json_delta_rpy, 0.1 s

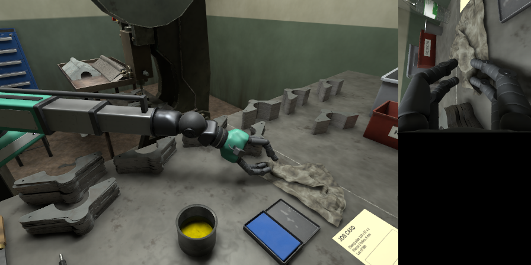R 1022 -7 814, 88 6 -47, -41 -40 -82, 20, tips 18 -18 146, 18 18 146, -18 18 146, -18 -18 146. Camera 899 -538 1220, -12 85 -52, 99 14 -1

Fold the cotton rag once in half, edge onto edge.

{"arm": {"position": {"x": -3.7, "y": -0.9, "z": 0.0}}}
